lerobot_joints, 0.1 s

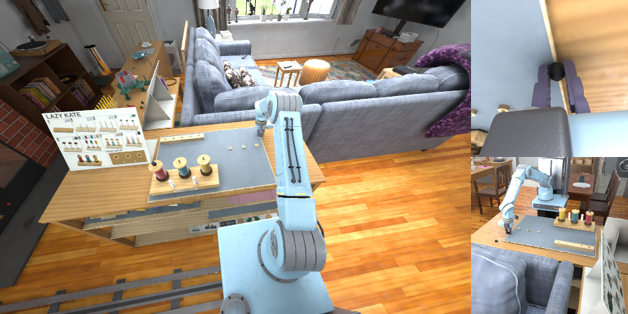R joints 11 63 4 68 -20 58 -20, 701 -101 26, 0 0 -100, -2 -100 0, 17. Torso joints 536. Base. Head -10 52. Camera 14 171 716, 61 -11 -79, -18 -98 0
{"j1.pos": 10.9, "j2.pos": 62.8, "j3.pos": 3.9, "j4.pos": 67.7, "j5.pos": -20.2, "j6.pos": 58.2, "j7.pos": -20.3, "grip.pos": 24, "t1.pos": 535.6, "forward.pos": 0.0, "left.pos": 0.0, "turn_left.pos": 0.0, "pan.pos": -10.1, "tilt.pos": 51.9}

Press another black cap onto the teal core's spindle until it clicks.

{"j1.pos": 10.9, "j2.pos": 62.7, "j3.pos": 3.9, "j4.pos": 67.7, "j5.pos": -20.2, "j6.pos": 58.2, "j7.pos": -20.3, "grip.pos": 13, "t1.pos": 535.6, "forward.pos": 0.0, "left.pos": 0.0, "turn_left.pos": 0.0, "pan.pos": -10.1, "tilt.pos": 51.9}
